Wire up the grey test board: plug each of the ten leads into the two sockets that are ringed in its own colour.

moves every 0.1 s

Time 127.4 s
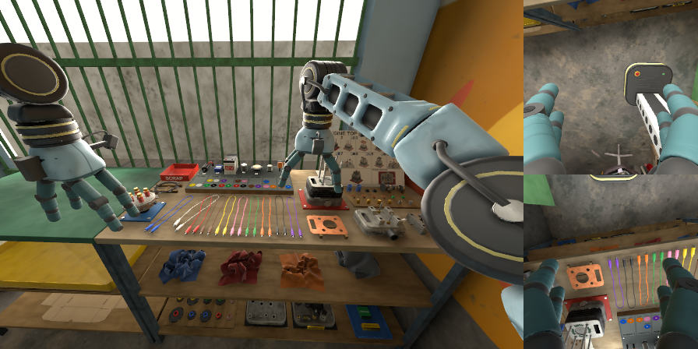C526 R526551347500600500402500518112t519434631i519566631m481566631r481434631e547524278 L420551314500600500598500482112t519566631i519434631m481434631r481566631e391511245 E511526

R501500498 L501499499
R501498498e499499501 L501497499
R501493498e499494501 L501492499e500493501
R501485498e500486500 L501485498e500485501
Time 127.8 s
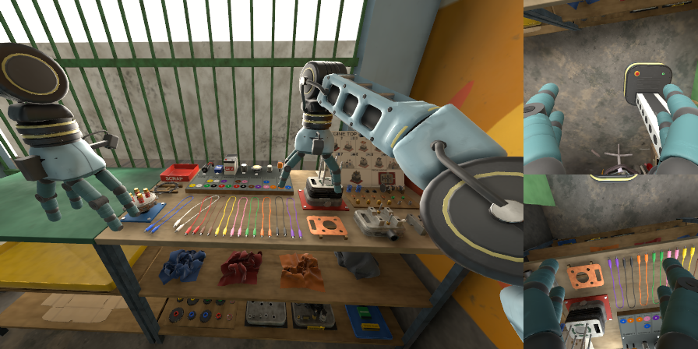C526 R526552347500600500402500518112t519434631i519566631m481566631r481434631e547525278 L420551315500600500598500482112t519566631i519434631m481434631r481566631e391512245 E511526

R501477498e499480501 L501477498e500478501
R501470497e494478502 L501470498e501472501
R501466498e486483504 L501465498e502470501
R501466498e487482503 L501466499e502470501
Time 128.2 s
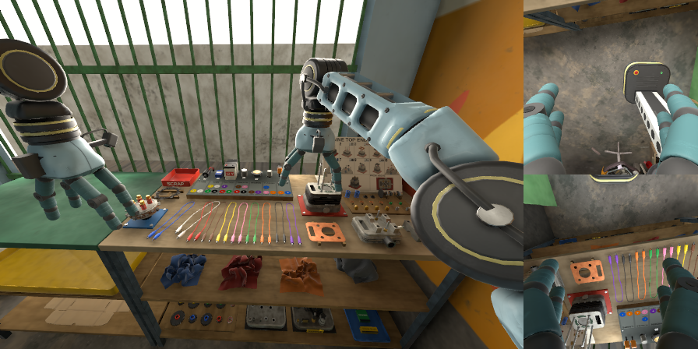C526 R526550347500600500402500518112t519434631i519566631m481566631r481434631e545527279 L420550314500600500598500482112t519566631i519434631m481434631r481566631e391512245 E511526

R501468498e491479502 L500467499e501470501
R501471498e499473501 L500470499e501471501
R501471498e500472500 L501470499e501471501
R502471498e501471500 L501471498e500471501
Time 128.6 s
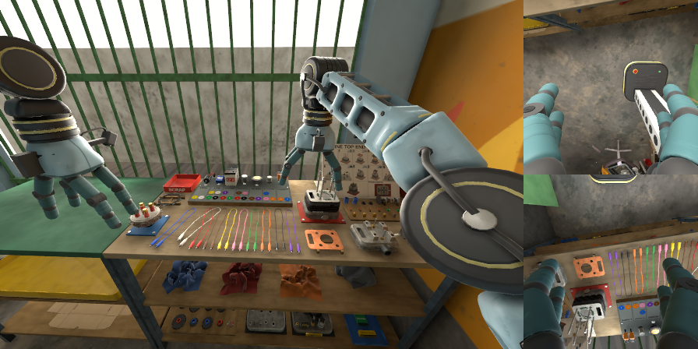C526 R526550347500600500402500518112t519434631i519566631m481566631r481434631e544529279 L420550314500600500598500482112t519566631i519434631m481434631r481566631e392512245 E511526

R501471497e500471500 L501470498e500471501
R501471497e500472500 L501470498e500471501
R501472497e501471500 L501471499e501471501
R501476498e509466498 L501475499e500473501
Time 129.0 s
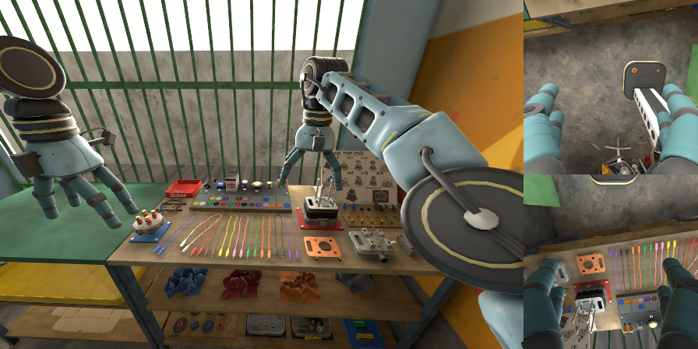C526 R526550347500600500402500518112t519434631i519566631m481566631r481434631e544527279 L420549314500600500598500482112t519566631i519434631m481434631r481566631e392511245 E511526

R501483498e513467497 L501482499e499478501
hold
hold
hold
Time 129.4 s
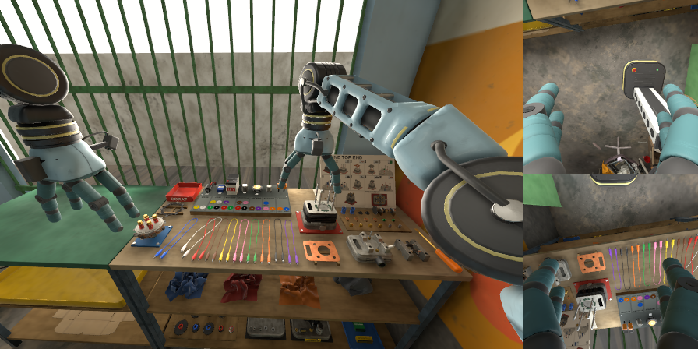C526 R526552347500600500402500518112t519434631i519566631m481566631r481434631e547525278 L420551314500600500598500482112t519566631i519434631m481434631r481566631e391511245 E511526

hold
hold
B505501497
R502499497 B513503492
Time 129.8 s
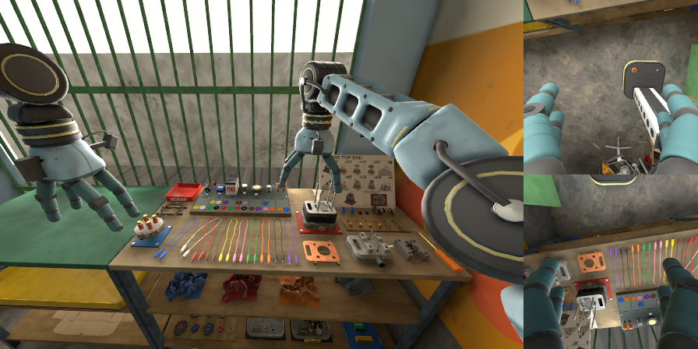C526 R526552347500600500402500518112t519434631i519566631m481566631r481434631e547525279 L420551315500600500598500482112t519566631i519434631m481434631r481566631e391511245 E511526

B523505486
B532507481
B540508476
B547509473
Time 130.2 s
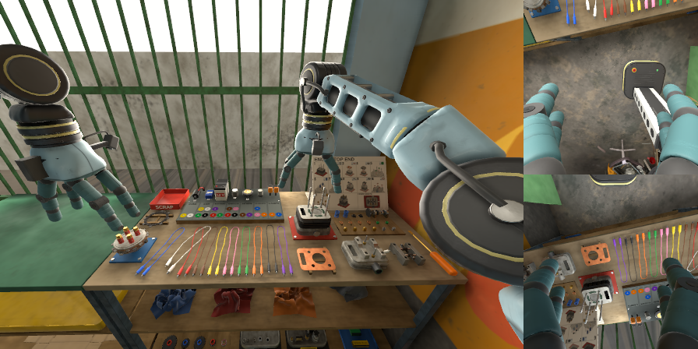C526 R526552347500600500402500518112t519434631i519566631m481566631r481434631e547525277 L420551315500600500598500482112t519566631i519434631m481434631r481566631e391511242 E511526

B551509470
B555510467
B557511466
B558511466
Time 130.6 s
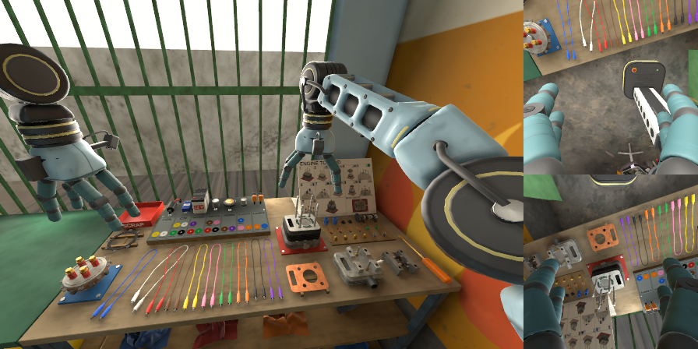C526 R526552347500600500402500518112t519434631i519566631m481566631r481434631e547525279 L420551315500600500598500482112t519566631i519434631m481434631r481566631e391511245 E511526

B556510466
B553510468
B549510471
B543508474
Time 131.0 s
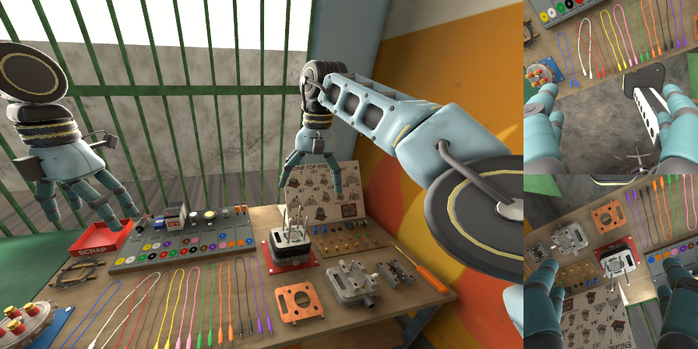C526 R526552346500600500402500518112t519434631i519566631m481566631r481434631e547524275 L420551314500600500598500482112t519566631i519434631m481434631r481566631e391511240 E511526

B536507478
B528506483
B520504488
B511502494
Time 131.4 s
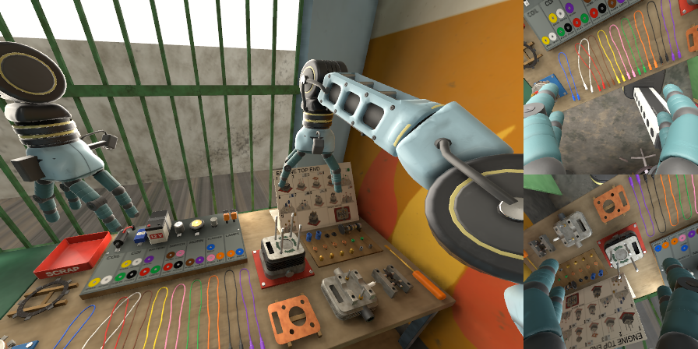C526 R526551346500600500402500518112t519434631i519566631m481566631r481434631e547524276 L420551314500600499598500482112t519566631i519434631m481434631r481566631e391511242 E511526

hold
hold
hold
hold
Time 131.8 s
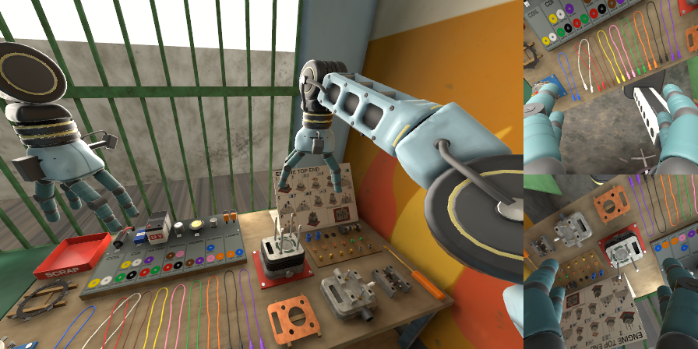C526 R526551347500600500402500518112t519434631i519566631m481566631r481434631e548524279 L420551314500600500598500482112t519566631i519434631m481434631r481566631e391512245 E511526

hold
hold
hold
hold
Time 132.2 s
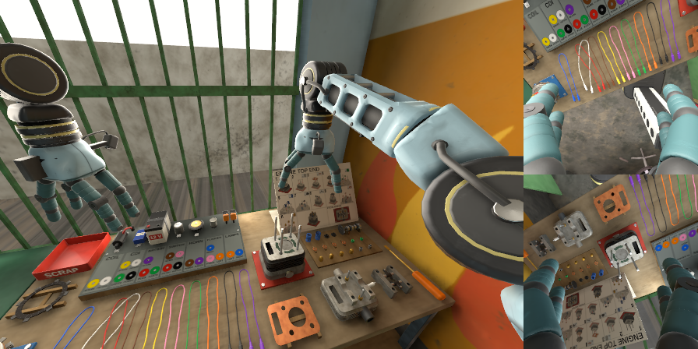C526 R526552347500600500402500518112t519434631i519566631m481566631r481434631e547525278 L420551314500600500598500482112t519566631i519434631m481434631r481566631e391511245 E511526

hold
hold
hold
hold
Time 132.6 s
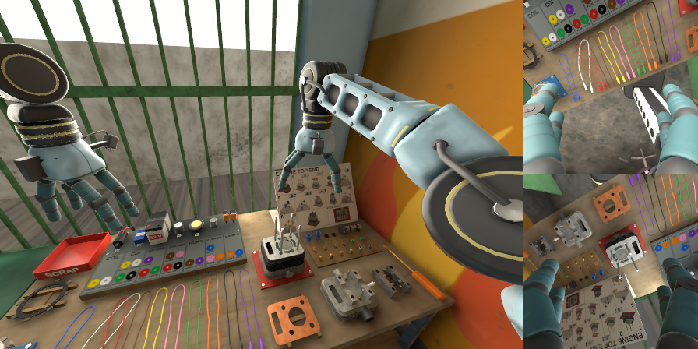C526 R526552347500600500402500518112t519434631i519566631m481566631r481434631e547525278 L420551315500600500598500482112t519566631i519434631m481434631r481566631e391511245 E511526

E510509
E536531
E569560
E597583
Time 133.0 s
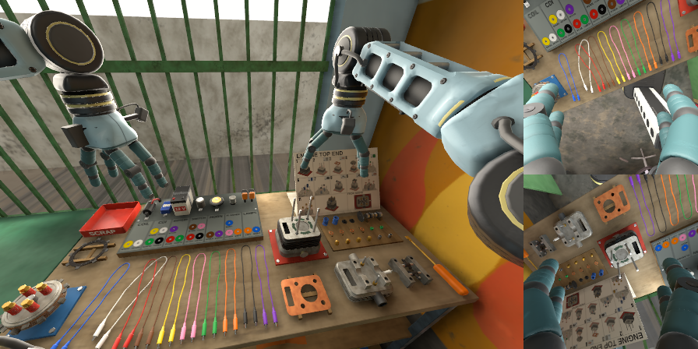C532 R539549343500600500404500529112t519434631i519566631m481566631r481434631e553522273 L430549323500600500596500471112t519566631i519434631m481434631r481566631e394509257 E517532

E607592
E595582
E564555
hold
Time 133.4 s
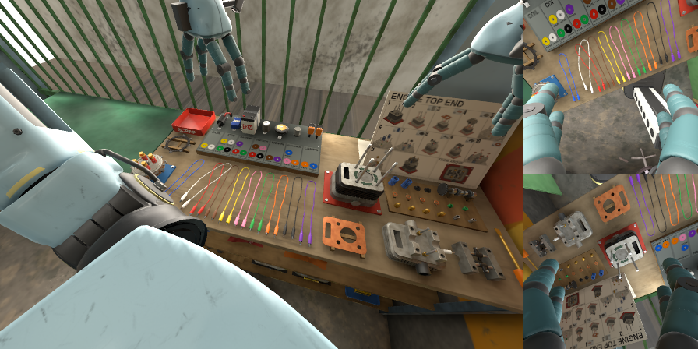C553 R583542320500600500424500565112t519434631i519566631m481566631r481434631e567515250 L475541347500600500575500434112t519566631i519434631m481434631r481566631e416501301 E541552

hold
hold
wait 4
L500500499
L502501501502501498500
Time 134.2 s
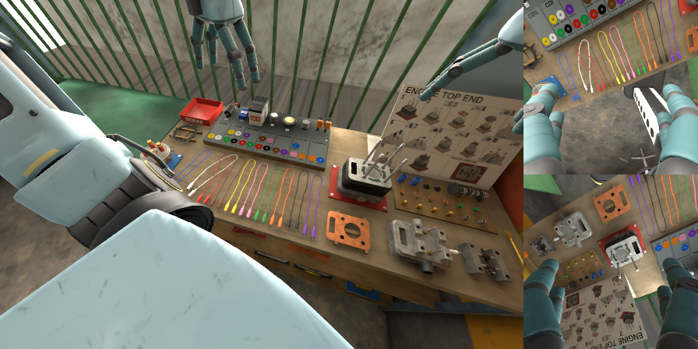C554 R585541318500600500426500567112t519434631i519566631m481566631r481434631e567514249 L478541348500600500574500432112t519566631i519434631m481434631r481566631e417501304 E543554

L504503504503502495500e497502499
L507506507505503492500e494504498
L510508510507505489500e491505496
L513509514510506486500e488508496
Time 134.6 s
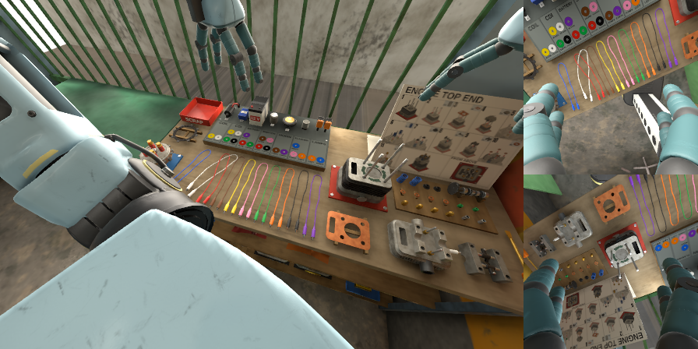C554 R585541318500600500426500567112t519434631i519566631m481566631r481434631e567514249 L481543350508600504571497430112t519566631i519434631m481434631r481566631e416502303 E543554

L516509517513508483500e486510495
L519508519516509480500e483513494
L523506520519511477500e481516494
L527503521522513475500e480518494
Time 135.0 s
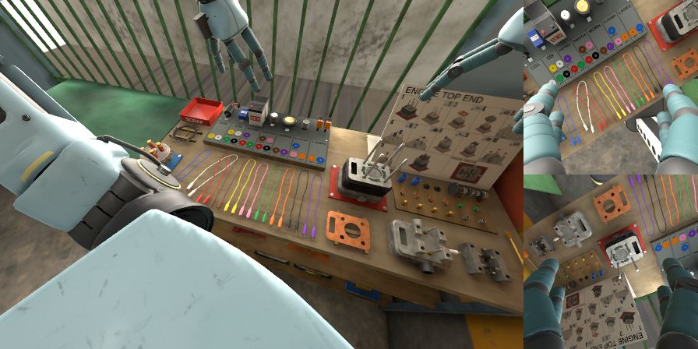C554 R585541318500600500426500567112t519434631i519566631m481566631r481434631e567514249 L487546357530594518563495423112t519566631i519434631m481434631r481566631e411506301 E543554

L530498523525513473500e480520494
L531491524530513471500e479525495
L529481526535512469500e478529496
L525468528540510467500e478534499
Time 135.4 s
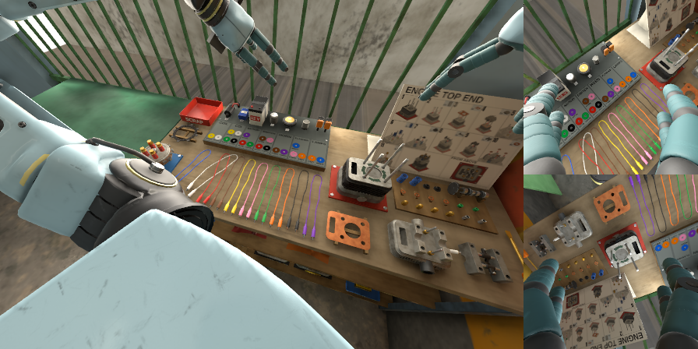C554 R585541318500600500426500567112t519434631i519566631m481566631r481434631e567514249 L497544365557575535552501414112t519566631i519434631m481434631r481566631e404513300 E543554

L518453532547507467500e480538503
L510441532551505467500e484540507
L503437526552505471500e488539511
L499440515550507475500e493536513
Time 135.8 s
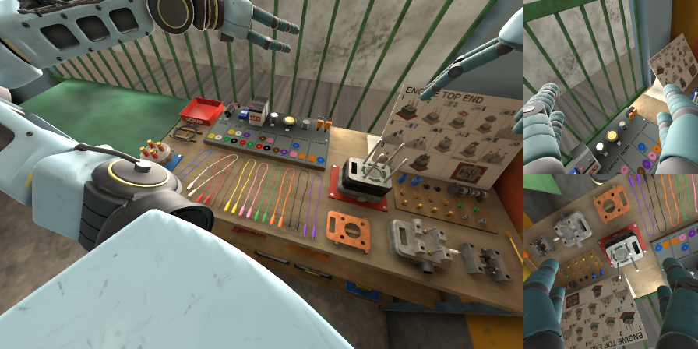C554 R585541318500600500426500567112t519434631i519566631m481566631r481434631e567514249 L503525378581516557550532420112t519566631i519434631m481434631r481566631e398526301 E543554

L500449502548510480500e497533515
L504460487546514485500e500532517
L511475472544519492500e504531520
L518492458542524498500e506529521
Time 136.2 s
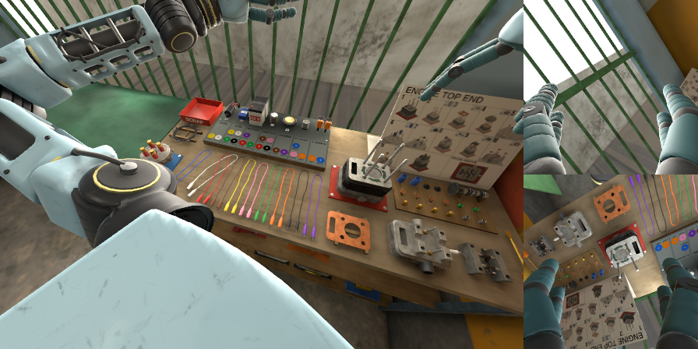C554 R586541318500600500426500567112t519434631i519566631m481566631r481434631e567514249 L504510376587473541549561438112t519566631i519434631m481434631r481566631e397537306 E543554

L525512448541528505500e509524522
L528533441539532512500e511522523
L528552440536534519500e513519524
L523570442534534526500e516516525
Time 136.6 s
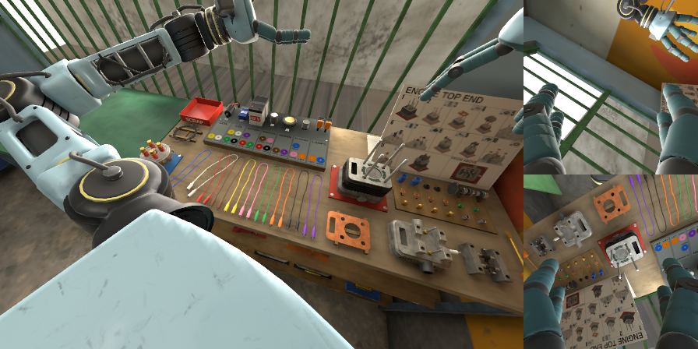C554 R586541318500600500426500567112t519434631i519566631m481566631r481434631e567514249 L513517358596473496524589460112t519566631i519434631m481434631r481566631e400545313 E543554

L516584450531533533500e516511523
L507593460529530538500e517508522
Re500501501 L497597473527526543500e519506522
L486596486526522545500e519504520
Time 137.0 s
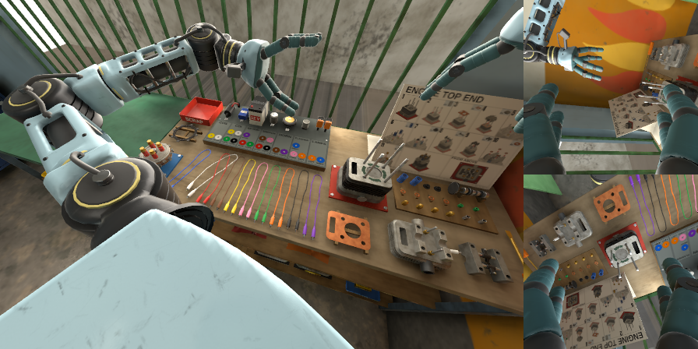C554 R585541318500600500426500567112t519434631i519566631m481566631r481434631e567515249 L516548342590518460477597492112t519566631i519434631m481434631r481566631e405548320 E543554

L477590499525517547500
L468581511524513547500
L463568520523508546500
L459554527523504543500
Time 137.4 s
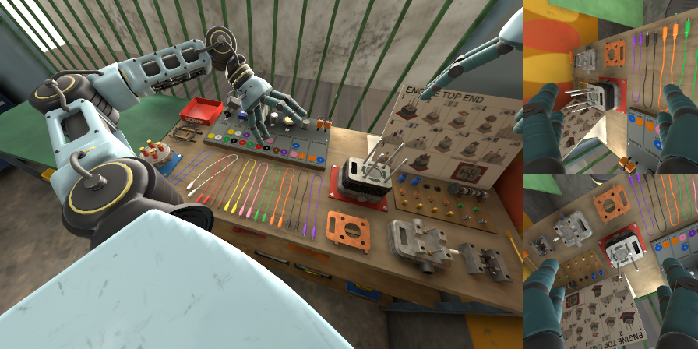C554 R585541318500600500426500567112t519434631i519566631m481566631r481434631e567514249 L506578344558570458433570524112t519566631i519434631m481434631r481566631e411548325 E543554

Re499501502 L459541531522501540500e514493511
L460529532521498536500e512492510
L462518532519496532500e512491508
L465510530518495528500e509492506
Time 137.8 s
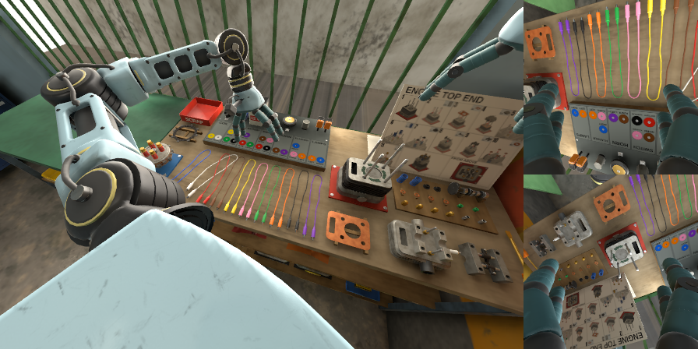C554 R585541318500600500426500567112t519434631i519566631m481566631r481434631e567514249 L492590355522595478411529535112t519566631i519434631m481434631r481566631e414547328 E543554

L472504525515496522500e508493505
L478501519512496517500e507494504
L485499512508497512500
L491498506505498507500
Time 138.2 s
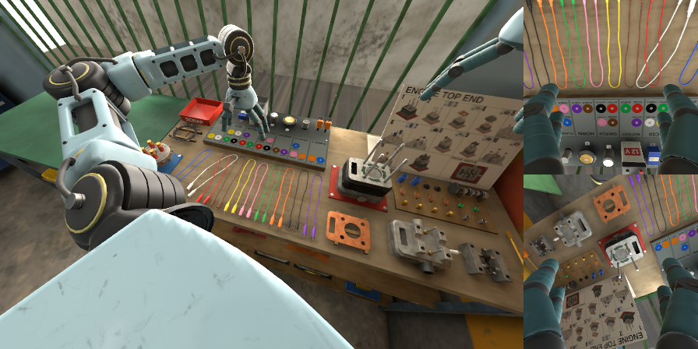C554 R585541318500600500426500567112t519434631i519566631m481566631r481434631e567514249 L483592363501600493406504533112t519566631i519434631m481434631r481566631e416545329 E543554

hold
hold
hold
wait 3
L501499497
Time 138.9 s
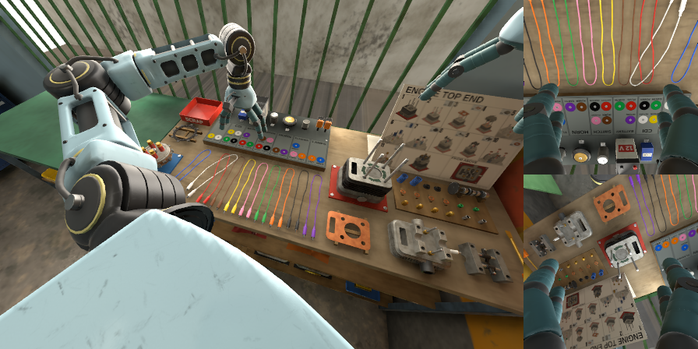C554 R585541318500600500426500567112t519434631i519566631m481566631r481434631e567514249 L482591364499600495406500533112t519566631i519434631m481434631r481566631e416544329 E543554

hold
hold
hold
L487510488492500503500t500497500i500504500m500504500r500496500
L473521478483501506500t500488500i500512500m500512500r500488500
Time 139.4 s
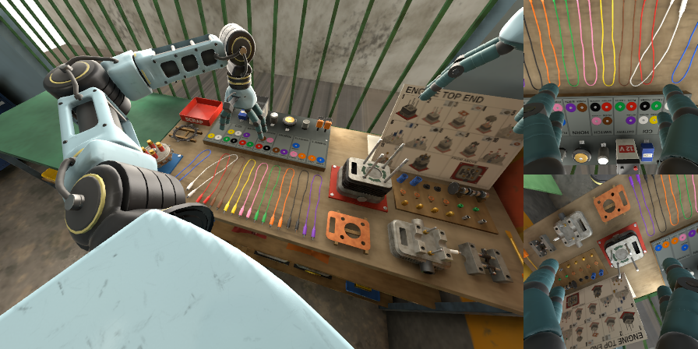C554 R585541318500600500426500567112t519434631i519566631m481566631r481434631e567514249 L481592363498600493406500533112t519565631i519435631m481435631r481565631e416545329 E543554

L462530470476501509500t500488500i500512500m500512500r500488500
L460532467474502510500t500489500i500511500m500511500r500489500
L460533467473502510500t500489500i500511500m500511500r500489500
L460533467473502510500t500489500i500511500m500511500r500489500
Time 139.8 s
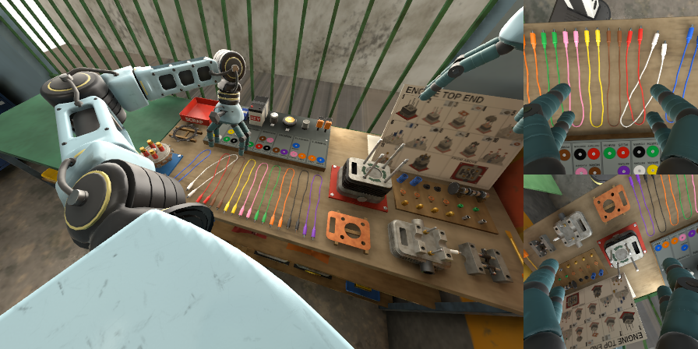C554 R585541318500600500426500567112t519434631i519566631m481566631r481434631e567514249 L469603353488593466406500535084t519550631i519449631m481449631r481551631e413548327 E543554

L460534468473501510500t500489500i500511500m500511500r500489500
L460534468474501511500t500489500i500511500m500511500r500489500
L460535468474501511500t500489500i500511500m500511500r500489500
L461534468475502510500t500488500i500511500m500511500r500489500
